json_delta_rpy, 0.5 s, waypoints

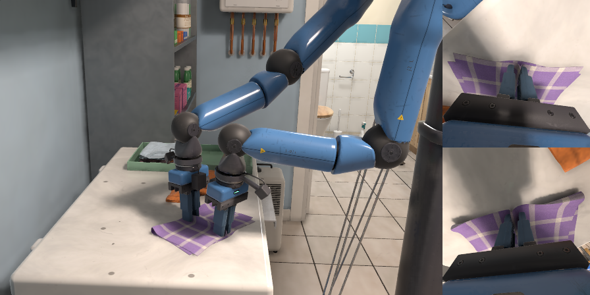R 536 121 15, -5 4 -100, -64 -77 0, 13. L 454 190 16, 11 -9 -99, 64 77 0, 11. Base. Camera 424 1150 502, 4 -96 -29, -100 -5 2

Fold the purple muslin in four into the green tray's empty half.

{"right": {"position": {"x": -0.3, "y": -0.2, "z": -3.8}, "grip": 0.07}, "left": {"position": {"x": 0.6, "y": 0.1, "z": -3.4}, "rotation": {"roll": 0.0, "pitch": 0.1, "yaw": 0.0}, "grip": 0.06}, "base": {"forward": 0.1, "left": 0.0, "turn_left": 0.0}}
